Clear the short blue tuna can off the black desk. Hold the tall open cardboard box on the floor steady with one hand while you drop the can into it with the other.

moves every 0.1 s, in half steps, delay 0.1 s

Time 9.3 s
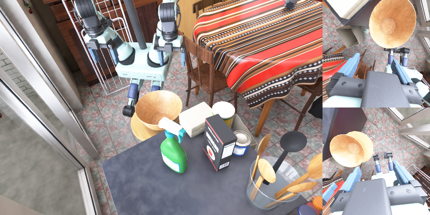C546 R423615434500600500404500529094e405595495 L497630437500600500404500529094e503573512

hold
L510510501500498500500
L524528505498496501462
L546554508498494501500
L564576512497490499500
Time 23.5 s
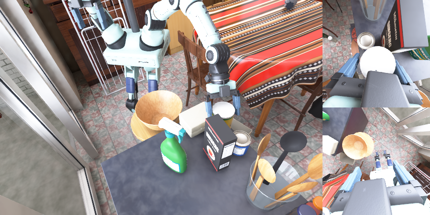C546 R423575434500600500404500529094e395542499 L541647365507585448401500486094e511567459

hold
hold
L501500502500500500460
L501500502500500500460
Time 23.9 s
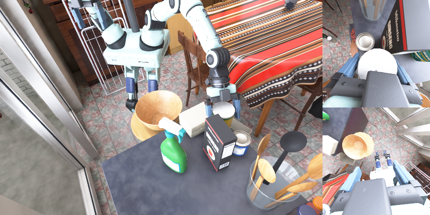C546 R423575434500600500404500529094e395542499 L542648364508585448401500485094e511568458

L500500500500500500460
L500500500500500500490
L500500500500500500490
L500500500500500500490
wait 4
L500474500
L500446500
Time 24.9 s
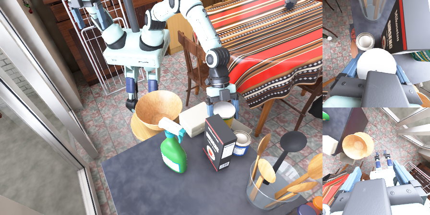C546 R423575434500600500404500529094e395542499 L541648364508585448401500486083e511568458

L502404499
L500378504
L499376523
L493390545500502500500
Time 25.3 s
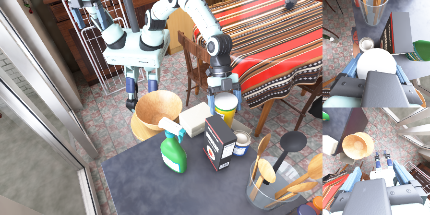C546 R423575434500600500404500529094e395542499 L542631365508585448401500485083e509561462

L471418558500506500500
L440442552500510500500
L404464522
L379480490500506500500
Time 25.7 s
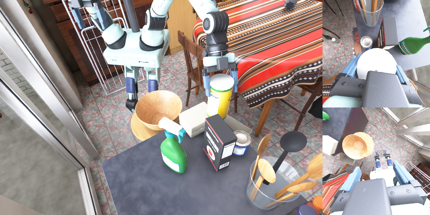C546 R423575434500600500404500529094e395542499 L534619373506585447401500489083e506550472

L365492468501504502500
L361498461
L362504463
L361510466500502500500
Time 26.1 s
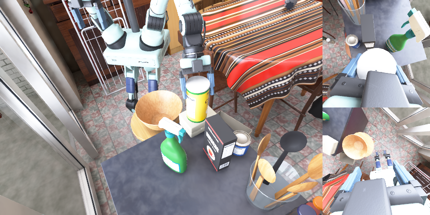C546 R423575434500600500404500529094e395542499 L511619367504585448400500491083e498548470

L369526471
L381546473500502500500
L418580482500502500500
L456606491
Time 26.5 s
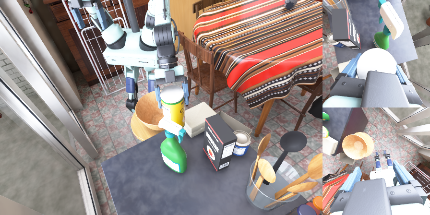C546 R423575434500600500404500529094e395542499 L491625363504585448400500492083e489551464

L486614499
L499604503
L501580502
L501560502500500500511
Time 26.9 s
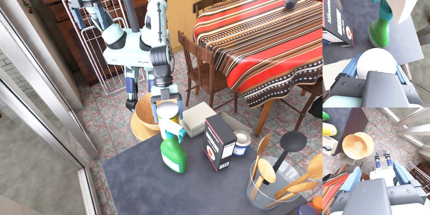C546 R423575434500600500404500529094e395542499 L489643362504585447400500492083e487556459

L501536502
hold
hold
hold
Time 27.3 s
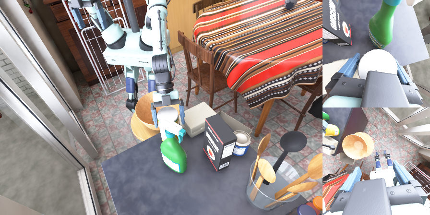C546 R423575434500600500404500529094e395542499 L490648363504585447400500492094e487558457

hold
L498480513
L498460524
L497428543
L499412556
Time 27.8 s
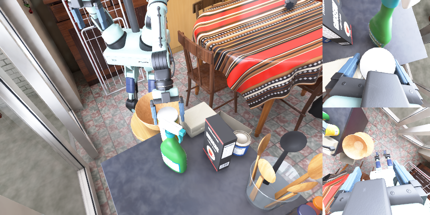C546 R423575434500600500404500529094e395542499 L489643366504585447400500492094e487554461

L515404563
L541412564500502500500
L575434556500504500500
L603460545497506499500
